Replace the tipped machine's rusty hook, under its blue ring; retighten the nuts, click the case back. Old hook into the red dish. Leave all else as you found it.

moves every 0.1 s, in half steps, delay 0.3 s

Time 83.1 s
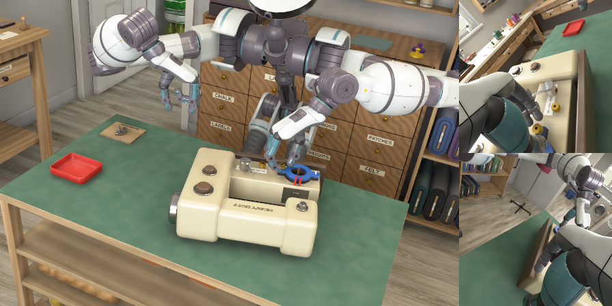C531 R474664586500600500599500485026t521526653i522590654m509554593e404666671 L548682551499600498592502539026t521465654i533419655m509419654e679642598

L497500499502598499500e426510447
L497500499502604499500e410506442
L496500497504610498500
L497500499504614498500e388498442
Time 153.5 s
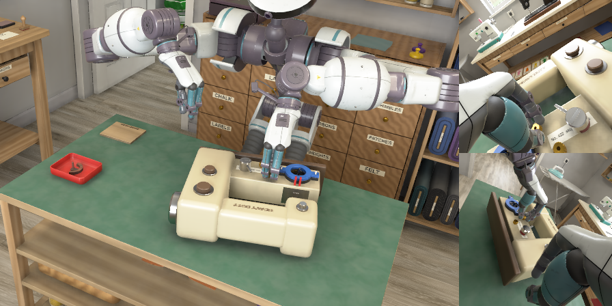C531 R479666584500600500561500421005t522540653i524577655m509554593e398660684 L539685546500600498515502599008t522456653i534428654m509427655e659636586

L501478502499418498500t501490497m499505498e417462473
L504478504501404497500t501489497i499505499m499506498e403456473
L508480507500400496500t501490497e404452479
L514486511500398496500e411438491
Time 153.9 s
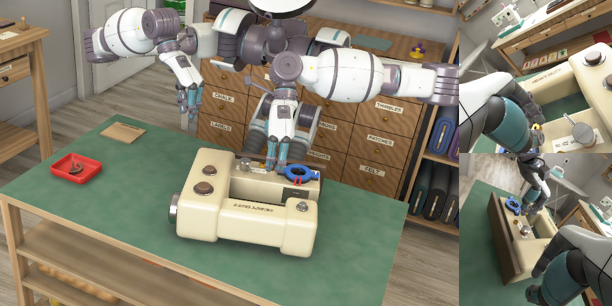C531 R479666584500600500561500421005t522540653i524577655m509554593e398660683 L540680546499600498486502599008t522456653i534428654m509427655e654632585

L519488511500398496500e415410509
L522492512500398496500e422396524
L522496512500398496500e429408527
L519502511501406497500e441436521
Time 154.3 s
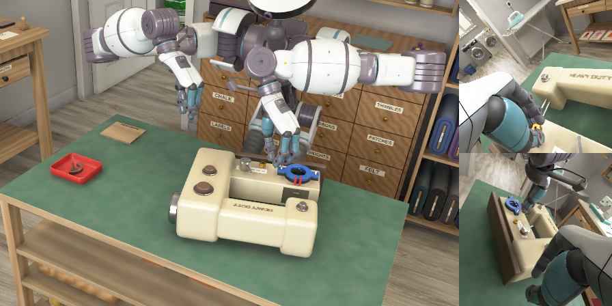C531 R479666584500600500561500421005t522540653i524577655m509554593e398660684 L542677547500600499426501568007t522456653i534428655m509427655e637622581

L515508508501418497500e456464511
L511512504501444497500e470478506
L507514501501466497500e479486504
L503510501e488490504
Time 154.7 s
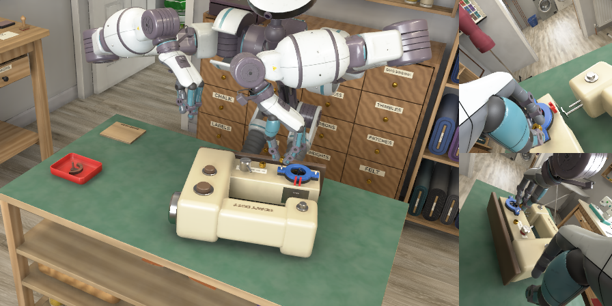C531 R479666584500600500561500421005t522540653i524577655m509554593e398660683 L546677550501600499400501508007t522456653i534428655m509427655e624605586

L501506502500494500500e493492504
Lt500493498i499504498m500504498e497494504
hold
R500500500
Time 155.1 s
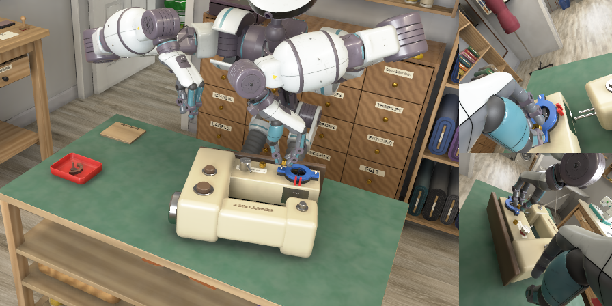C531 R479666584500600500561500421005t522540653i524577655m509554593e398660683 L548679550502600500401502486007t522456653i534428655m509427655e619602587

hold
hold
L496502500
L494504501e490494503
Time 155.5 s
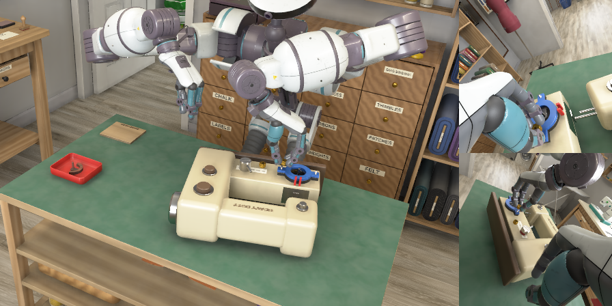C531 R479666584500600500561500421005t522540653i524577655m509554593e398660684 L548679550502600500401502486008t522456653i534429654m509427655e619601587

L494506501e490492503
L497506499e495494503
L500508500e497500499
L500510500e496500500
L500510500e498498501
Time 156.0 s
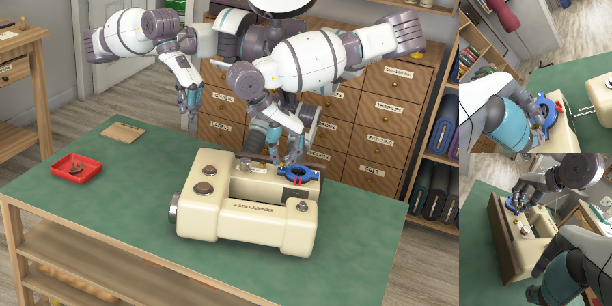C531 R479666584500600500561500421005t522540653i524577655m509554593e398660683 L547680550502600500401502486008t522456653i534429654m509427655e618600587

L500508500
hold
hold
L502502499500522500500t500491497
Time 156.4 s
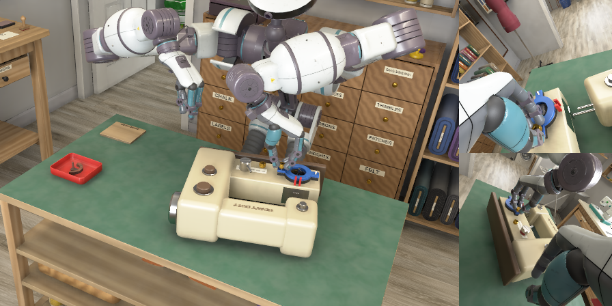C531 R479666584500600500561500421005t522540653i524577655m509554593e398660684 L547682550502600500401502486008t522456653i534429654m509427655e617600587

L500502500500546500500t500490497i499504499m500505498
L500502500500576500500t501488497i499505499e539492511
L502502499500598500500t501487496m500506497e569516503
L502502499501610502500t501486496i499506498m500507497e598548495
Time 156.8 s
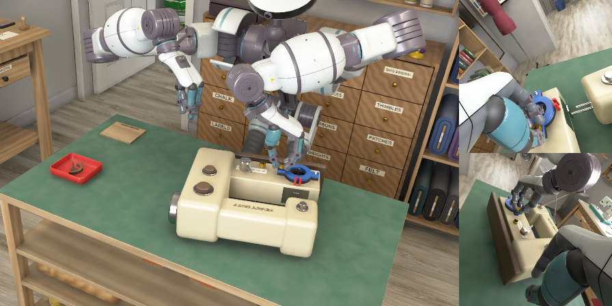C531 R479666584500600500561500421005t522540653i524577655m509554593e398660684 L547682550502600500400502495008t522456653i533429654m509428654e617600587

L502504499501612502500t501485495e615568493
L501502497499612503500i499506498e625590495
L501502497499614503500e632608500
L503502496499612503500e635618510
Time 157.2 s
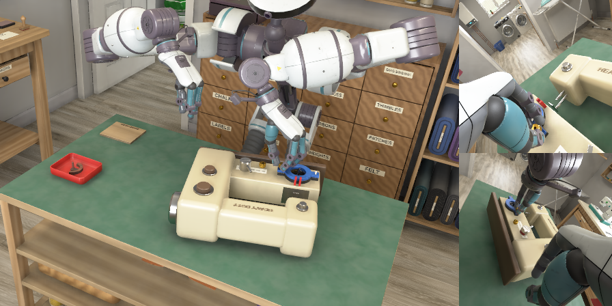C531 R479666585500600499561500421005t522540653i524577655m509554593e398660684 L547682551502600500418502558007t521456653i533429654m509428654e629603588

L502502495500612504500
L502502495500608504500
L502502495500606504500e602556547
L502502495500598504500
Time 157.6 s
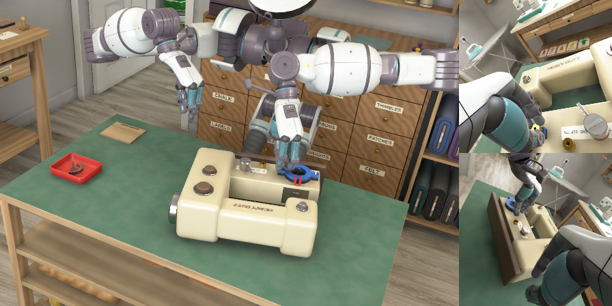C531 R479666585500600499561500421005t522540653i524577655m509554593e398660684 L547682551502600499482502598007t521457653i533430654m509428654e653622588

L501502493500592504500
L501504493502586504500e543540523
L499502494502584504500
L499502494502582504500e514524506
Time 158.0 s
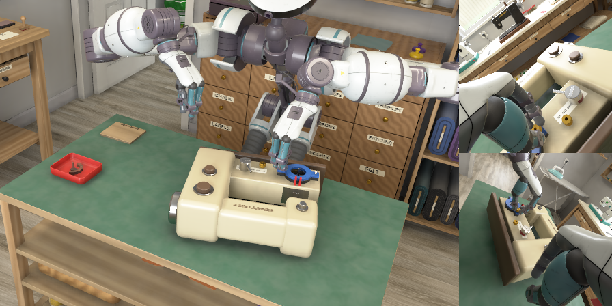C531 R479666585500600499561500421005t522540653i524577655m509554593e398660684 L547682551501600498550501586007t522457653i533431654m509429654e672634595

L499504494502580504500
L498504492504580503500
L498504492504580503500e475514477
L496504493504584503500
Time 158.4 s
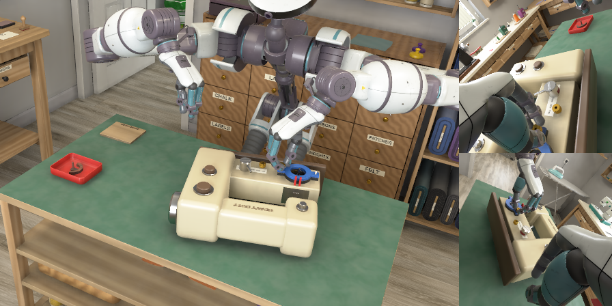C531 R479666585500600500561500421005t522540653i524577655m509554593e398660684 L547682551499600498590501545007t522457653i533430654m509429654e678641598

L497504495503590501500
L496504493503598501500e426516447
L495504494502606499500e408506441
L494504496502610499500e392504440
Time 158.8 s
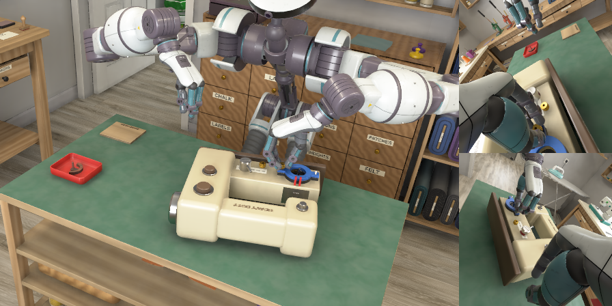C531 R479666585500600500561500421005t522540653i524577655m509554593e398660684 L547682551498600500599502489007t523457653i534430654m509430654e675644594

L494504496504612498500
L494504496503614496500e385488450
L495504498501614497500e384478457
L495502498501606497500
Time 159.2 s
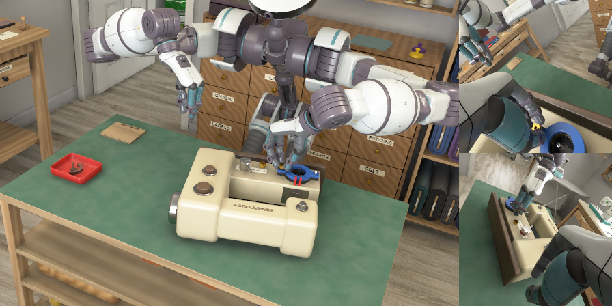C531 R479666584500600500561500421005t522540653i524577655m509554593e398660683 L547682550498600501567502426007t523456653i534429654m509429654e659646584

Re500498500 L496504500500588496500e419476478
L496504500500572496500e437432496
L496502500498564496500t498486495i498508497m499505498e442390509
L497502499499560498500e449384519
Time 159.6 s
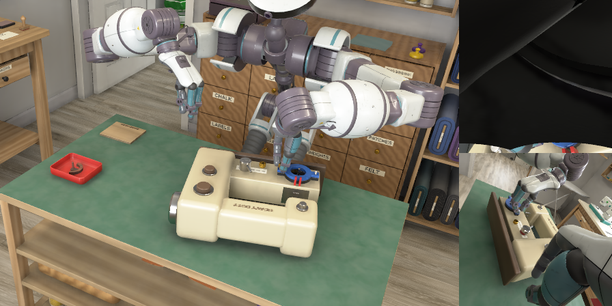C531 R479666584500600500561500421005t522540653i524577655m509554593e398660684 L547682550498600502499502400007t523456653i534428655m509429654e639644576

L500502500499554498500e454402521
L500502500499538498500e467438514
L500502500499522498500
hold
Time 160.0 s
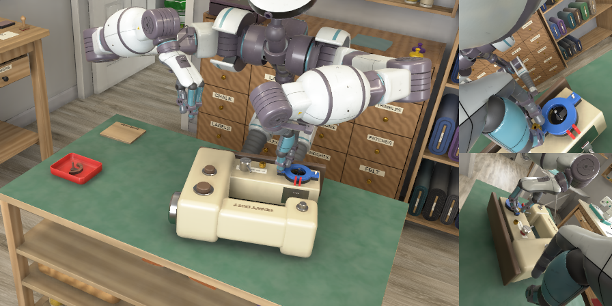C531 R479666585500600500561500421005t522540653i524577655m509554593e398660684 L547682550500600502457502410007t522455653i534429654m508428654e628627577

Le494492501
hold
hold
hold
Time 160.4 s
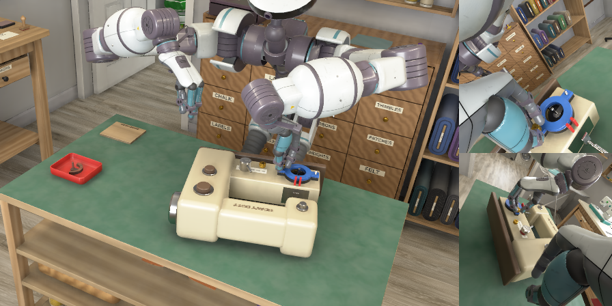C531 R479666584500600500561500421005t522540653i524577655m509554593e398660684 L547682550501600501445502417007t521456653i533429654m508428654e624620579

Lt500490498i499504499m500504499
L500500500t500498500i500501500m500501500
Lt500501500i500499500m500499500
hold
L499500498t500500499i500499499
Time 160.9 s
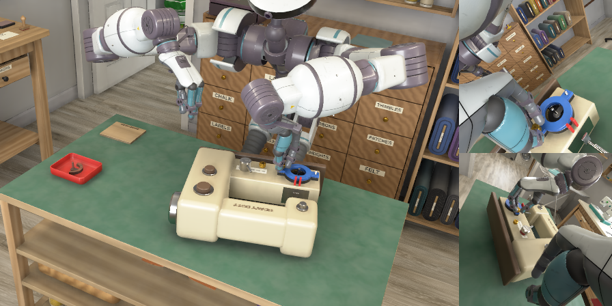C531 R479666584500600500561500421005t522540653i524577655m509554593e398660684 L547682550501600501445502417007t521456653i533429654m508428654e623619579

L499500498500498500500t500501500i500499500m500499500
L500498500500480500500t500504500i500496500m500496500
L500498500500454500500t500508500i500491500m500491500e520500504
L502500499500424500500i500490500m501491500
L502500499500402500500t500504500i500495500m501496500e570532505
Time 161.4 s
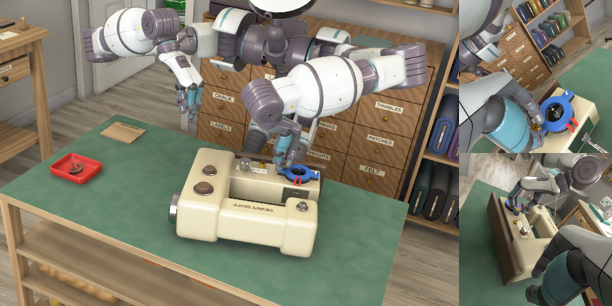C531 R479666584500600500561500421005t522540653i524577655m509554593e398660684 L547682550501600501445502416011t521458653i534427654m508426654e623619579

L504502500501390502500e597560505
L504502500501388502500e614574512
L504500500501386502500e622572524
L503498501500386504500e622568533
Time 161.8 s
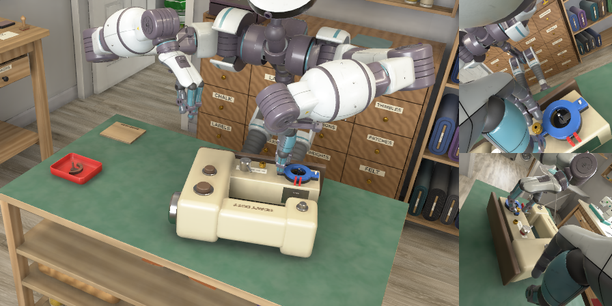C531 R479666584500600500561500421005t522540653i524577655m509554593e398660684 L547682550502600501488501401027t521465653i534417654m509418654e631621580

L502498504500386504500
L502498504500388504500
L501498502499394503500e594498558
L501498502497402504500
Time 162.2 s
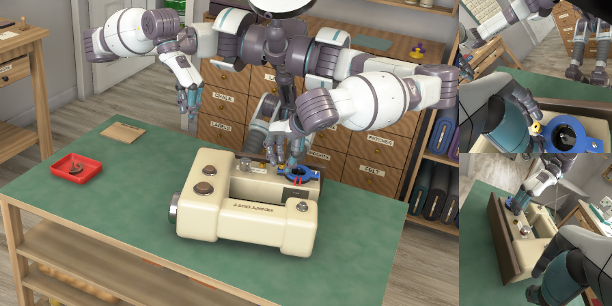C531 R479666584500600500561500421005t522540653i524577655m509554593e398660684 L547682550501600501561500421027t521465653i534418654m509419654e652634583

L501498502497410504500e566484552
L501498502497420504500
L501498502497426504500
L499500503497428504500e524500521
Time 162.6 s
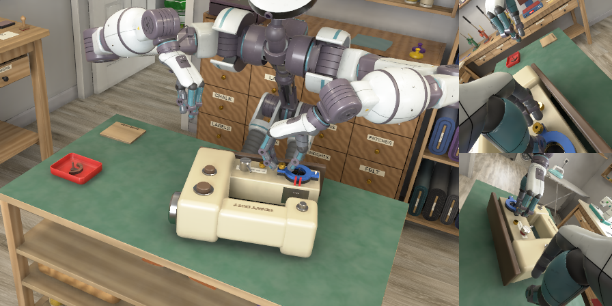C531 R479666584500600500561500421005t522540653i524577655m509554593e398660684 L547682550500600501598500482026t521465653i534418654m509419654e670635593

L499500503496426502500e522518512
L499500503498424501500e507532496
L500500500497422499500e492532484
L500500500497416499500e477536471
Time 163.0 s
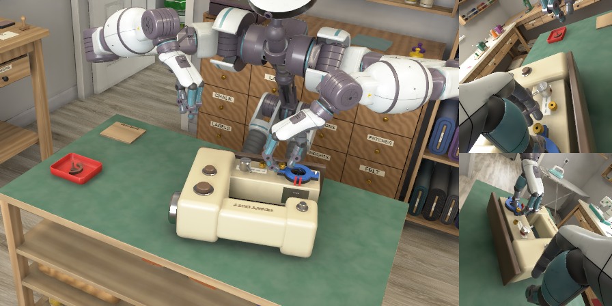C531 R479666584500600500561500421005t522540653i524577655m509554593e398660684 L547682550499600500594501535026t521465653i534418654m509419654e678633600

L498500501497410499500e457532459
L496500502497402499500
L496500502498396496500
L496498502498392496500
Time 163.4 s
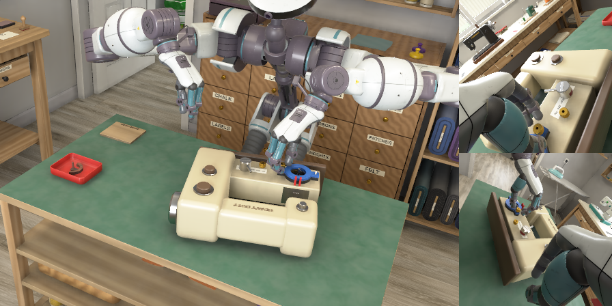C531 R479666584500600500561500421005t522540653i524577655m509554593e398660684 L548682550499600499563501578026t521465653i534418654m509419654e677639597

L498498501498390496500e385460446
L498500501499388494500e380446453
L498500501499386494500e376418468
L498500501499386494500e382406483
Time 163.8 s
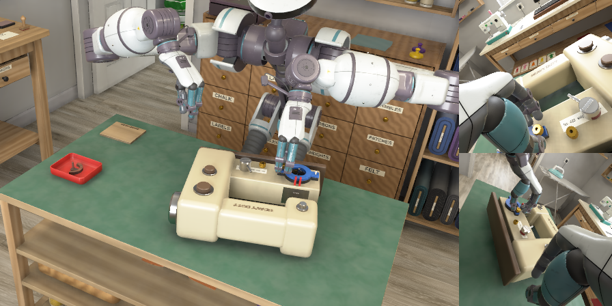C531 R479666584500600500561500421005t522540653i524577655m509554593e398660684 L548682550498600499497501600026t521465653i534418654m509419654e663638588

L498496501499388494500e386394500
L500498500500388496500e393400509
L502498499500390496500e405418512
L502498499501408497500e430448508
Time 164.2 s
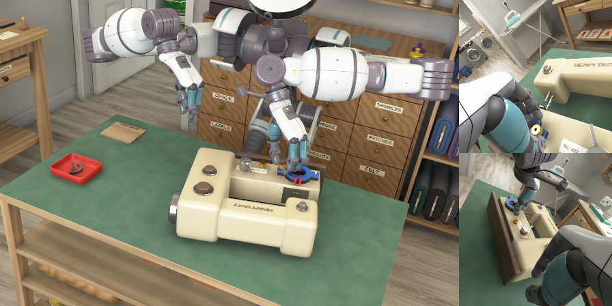C531 R479666584500600500561500421005t522540653i524577655m509554593e398660684 L547683550499600499428500570026t521465653i534418654m509419654e641625582

L500498500503432496500e445450515
L500500500501460497500e459448521
L500498500501482497500e469452522
L500498500500494500500
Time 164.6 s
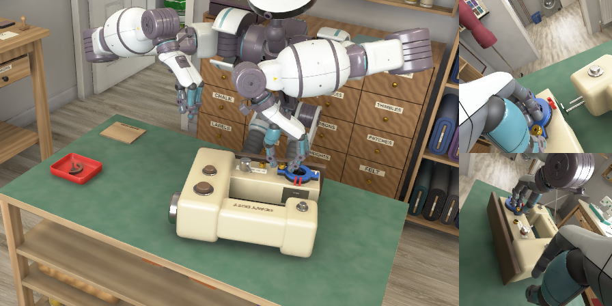C531 R479666584500600500561500421005t522540653i524577655m509554593e398660684 L547683550501600499400501505026t521465653i534418654m509419654e624609584

hold
hold
hold
hold
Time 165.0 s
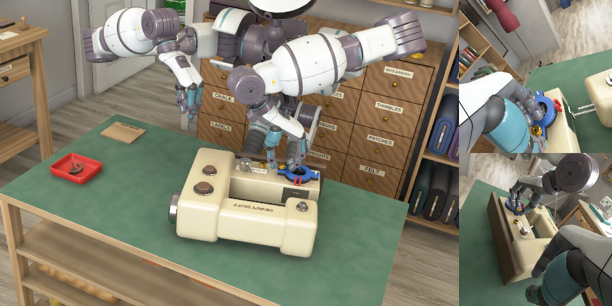C531 R479666584500600500561500421005t522540653i524577655m509554593e398660684 L547683550502600500401502486026t521465653i534419654m509419654e618601587

L500500500t501497500i500501500m500502500
L502502499t501495500i500503500m500504500
Lm500504500
Lt500496500i500503500m500504500
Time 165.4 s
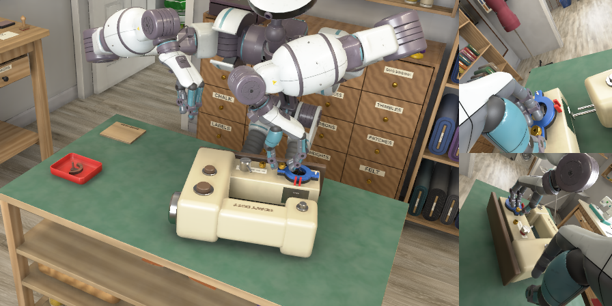C531 R479666584500600500561500421005t522540653i524577655m509554593e398660684 L548683550502600500401502486026t521465653i534419654m509419654e618601587

Lt500501500i500499500m500504500
Lm500504500
L500502500i500498500m500504500
Lm500504500
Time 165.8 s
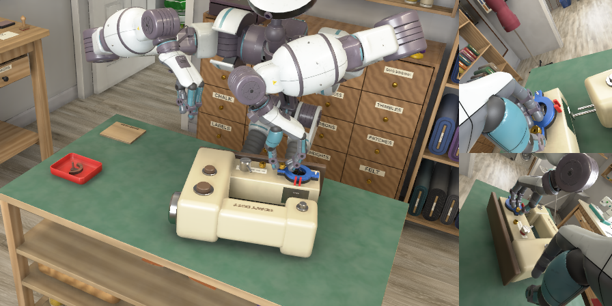C531 R479666584500600500561500421005t522540653i524577655m509554593e398660684 L548683550502600500401502486020t521462653i534421654m509423654e618601587

Lm500504500
Lt500498500m499500500
Lt501493499i500502500m499502499
L500500500500504500500t501488497i499505499m499504498
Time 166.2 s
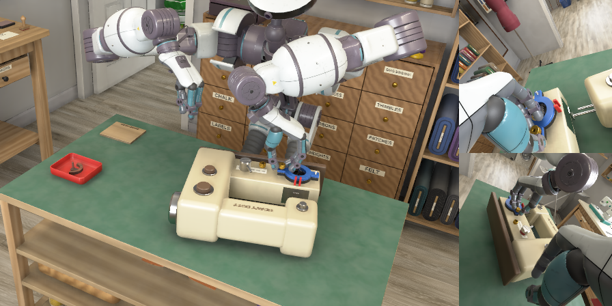C531 R479666584500600500561500421005t522540653i524577655m509554593e398660684 L548683550502600500401502486020t521463653i534419654m509428654e618601587

L500500500500522500500t501485496i499507499m500507497
L500500500500546500500i499506498e515490508
L501500502500574500500t501486496i499508498m500508497
L501500502501598502500i499510497e567516504
L500500500501610502500t498486496i500511497m499504498e598550495
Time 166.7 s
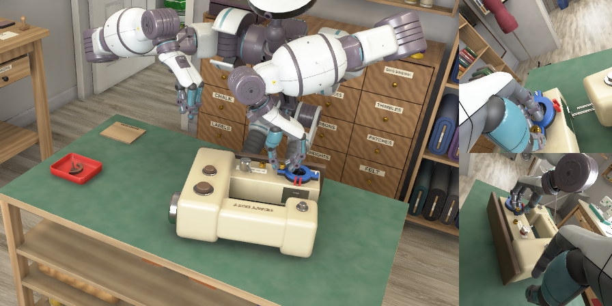C531 R479666584500600500561500421005t522540653i524577655m509554593e398660684 L548683550502600500400502491016t522461653i533420655m509428654e619601587

L499500494499614503500i501514497m500499501e616568495
L495502489498616505500t500486496m500500499e624588498
L486502485499618507500m500501499e633608502
L479502484499620507500t502494498e631620511
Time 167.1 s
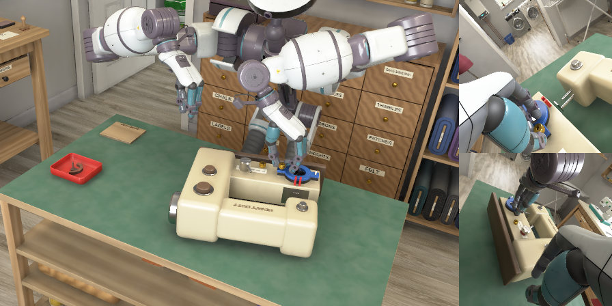C531 R479666585500600499561500421005t522540653i524577655m509554593e398660684 L549683552503600501413503548016t523460653i530412656m509435652e630604588

L471502483498620510500e624598530
L465502488498618510500e613574542
L459504494501616511500e596562544
L485506501501606506500t502500501m500500501e587558543
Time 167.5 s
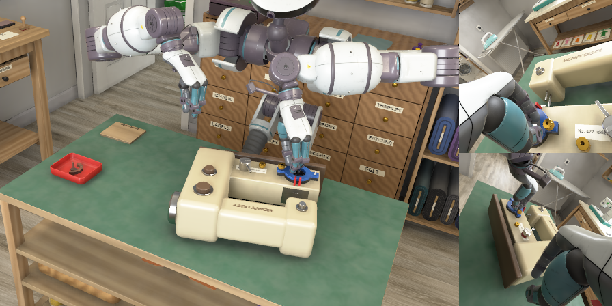C531 R482665585499600499562500421005t522540653i524577655m509554593e398660683 L553683552505600500468502595001t522448649i526418655m508436651e655623588

L496506502502596508500t508495500i500504499m500503500e568546537
L498508501504590507500t510493499m500502500
L496508500504586504500t508492498i499507498m500503499
L494508501504582504500t506493498m500503499
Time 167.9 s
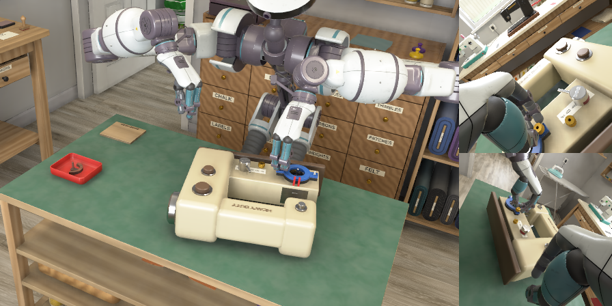C531 R478666585500600500561500421005t522540653i524577655m509554593e397660684 L547682550502600498543501590001t513451650i533425654m508435652e672634595

L496508502504580504500e500522496
L497508504504580503500e486518485
L497506504503582501500e475514477
L498508505504586500500
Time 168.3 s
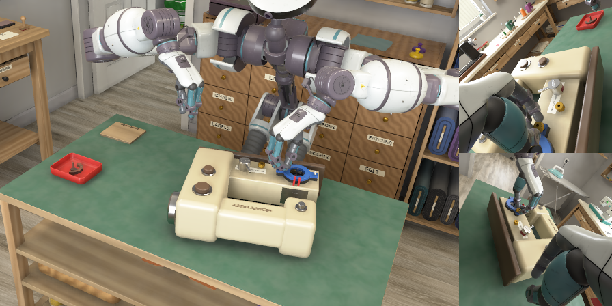C531 R479666584500600500561500421005t522540653i524577655m509554593e398660684 L548682550500600498586501551000t516450650i533423654m508436652e679641598

L499506507504592500500t506492498
L499506507504598500500e429516448
L500506509504606498500
L501506511505612497500e400502440
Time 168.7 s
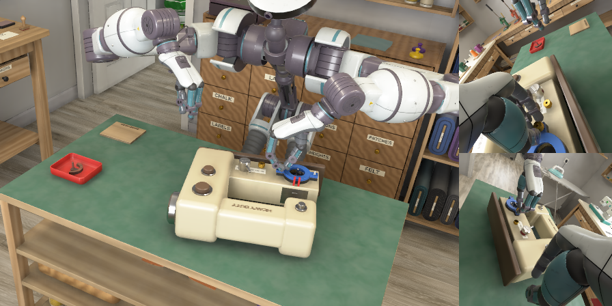C531 R479666584500600500561500421005t522540653i524577655m509554593e398660684 L548682549498600498600502497001t517451650i533422654m509436652e675644595

L501506511504614496500e392496445
L504506512504614496500e387484450
L506506512502614495500e389488458
L507504510502608495500e406492469
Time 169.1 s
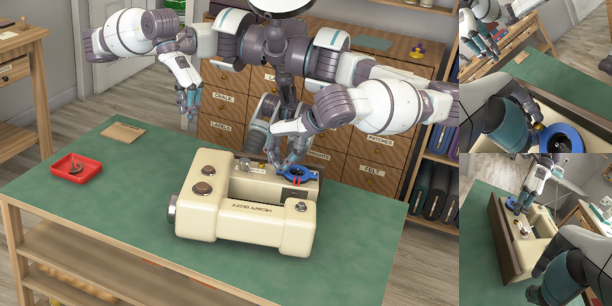C531 R479666584500600500561500421005t522540653i524577655m509554593e398660684 L547682549497600499574502433001t517451651i533423654m508437652e659646584

L511504508502590495500e426486477
L512504505502572495500e447438498
L512504505500564496500e454394512
L513502504500560496500e456384520
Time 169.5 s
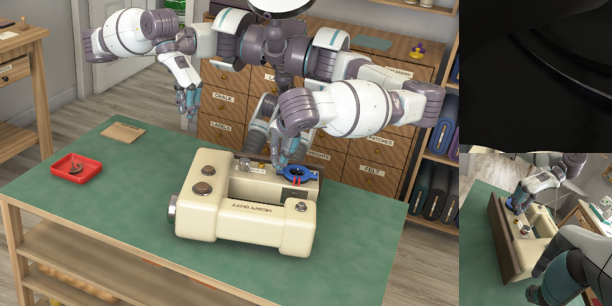C531 R478666584500600500561500421005t522540653i524577655m509554593e398660684 L546682550498600501507501400002t516454651i533425654m508439651e638644576

L514502502500558496500e456404520
L513502500500540496500e471434517
L515502499501520497500e487468509
L515504499501504497500
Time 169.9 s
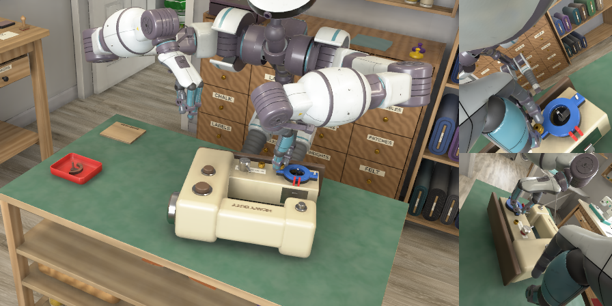C531 R479666584500600500561500421005t522540653i524577655m509554593e398660684 L546682550499600501461501408002t516455652i533427653m508440651e628628577

L515504499
hold
Lt504491498i500502500
L515502499t501498500i500501500m500499500
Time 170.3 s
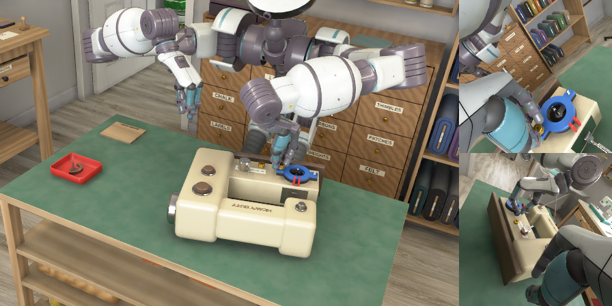C531 R479666584500600500561500421005t522540653i524577655m509554593e398660684 L546682551500600502444502417002t516456652i533427653m508440651e624619579

Lt500501500i500499500
L513502498
L512502496t502500500i500498500m500498501
Li500498500m500497501
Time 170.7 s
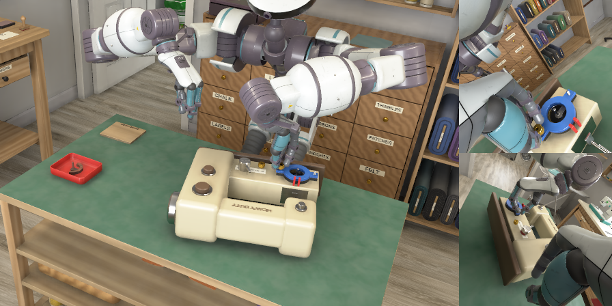C531 R479666584500600500561500421005t522540653i524577655m509554593e398660684 L546682551501600502444502417003t515457652i533427653m508440650e623619579

L508504494500492500500t503501499i500496500m500493501
L508504494500472500500t505505500i500491501m501482504
L509502495499446498500t508506500m502475505e524502503
L510502497501418497500t508506501i501495501m502474506e551512508
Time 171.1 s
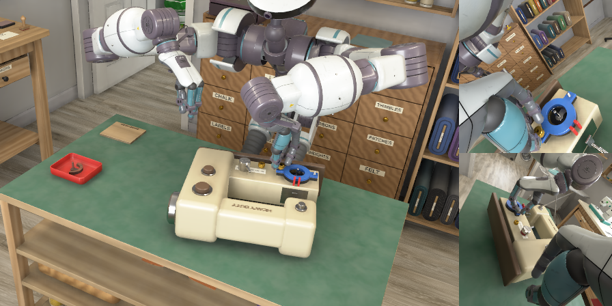C531 R479666585500600500561500421005t522540653i524577655m509554593e398660684 L547682551501600502444502417007t514460653i533425653m508440649e624619579

L504500500500398500500t503502500m501490502e576540504
L502502499501388502500t500500501i501501500m500501500e602568507
L502502499501386502500i500502500m500506500e615580514
L504500498502384504500
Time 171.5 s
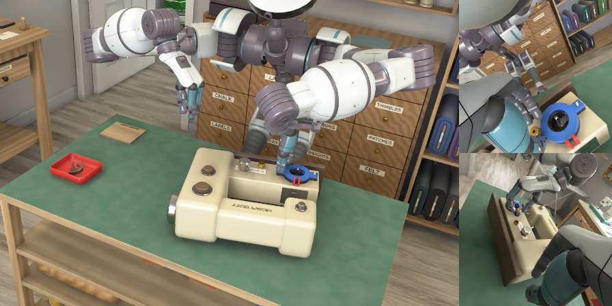C531 R479666584500600500561500421005t522540653i524577655m509554593e398660683 L548682550501600501482501402031t522466653i533417654m509414654e629620580

L503498501502384504500t501499500e621554540
L504498503502384504500
L504500503502388504500t504499500
L503498501500394504500
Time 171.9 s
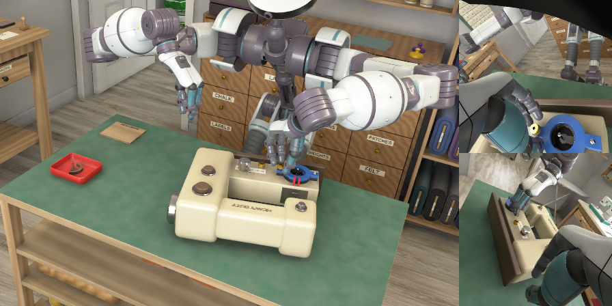C531 R479666584500600500561500421005t522540653i524577655m509554593e398660684 L547683550500600500556500417027t517465653i534418654m509419655e649632582

L501498502500400504500t501500500e577492555
L499498503500410504500t499500500
L499498503500418504500
L501500502499422503500
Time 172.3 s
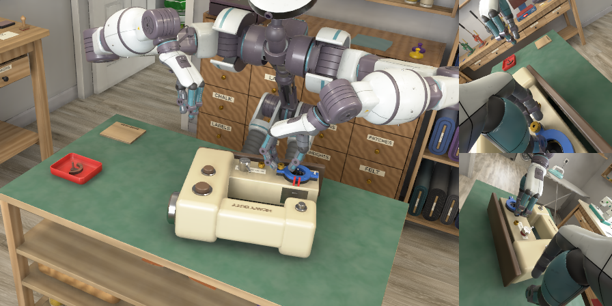C531 R479666584500600500561500421005t522540653i524577655m509554593e398660684 L548683550500600500597500477026t522465653i534419654m510419655e669637592

L500500500499424503500e522504518
L498500501499424503500e514518506
L498500501498424501500e500532491
L498500501498418501500e485536479
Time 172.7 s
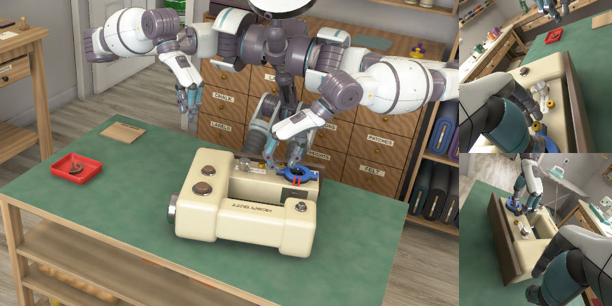C531 R479666584500600500561500421005t522540653i524577655m509554593e398660684 L548682550499600500595501532026t521465653i534419654m510419655e678634599

L498500501500412500500e469536466
L498502501500406500500e448528455
L497502499499400498500
L497502499499394498500
